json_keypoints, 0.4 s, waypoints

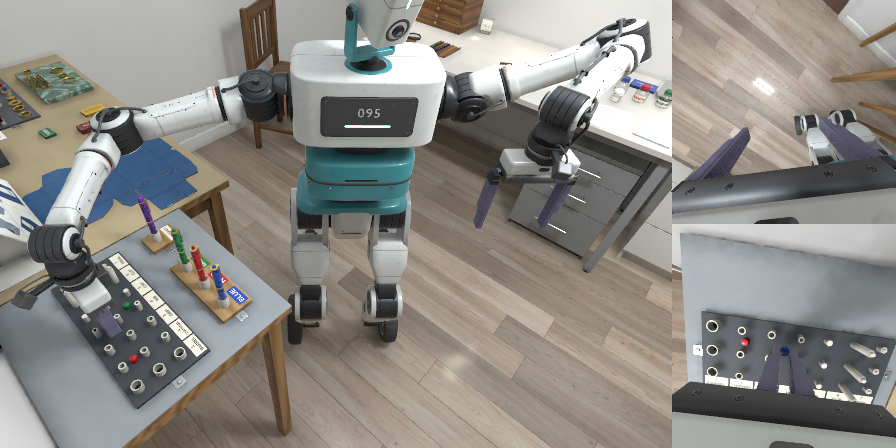R 444 -548 49, 1 0 -100, -71 -71 -1, 15. L 328 295 242, 0 0 -100, 0 -100 0, 128. Base. Camera 919 -120 831, -70 6 -71, 4 100 4
{"right": {"points": [443.6, -548.3, 169.0, 456.7, -535.8, 49.1, 432.1, -560.2, 48.9]}, "left": {"points": [327.5, 294.6, 361.6, 327.7, 220.6, 241.6, 327.4, 368.6, 241.6]}, "base": [0.0, 0.0, 0.000]}

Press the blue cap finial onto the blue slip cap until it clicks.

{"right": {"points": [409.4, -444.8, 275.8, 417.7, -438.0, 155.8, 401.6, -449.9, 155.7]}, "left": {"points": [327.3, 294.8, 361.6, 327.6, 220.8, 241.6, 327.3, 368.8, 241.6]}, "base": [-0.2, -0.1, 0.000]}
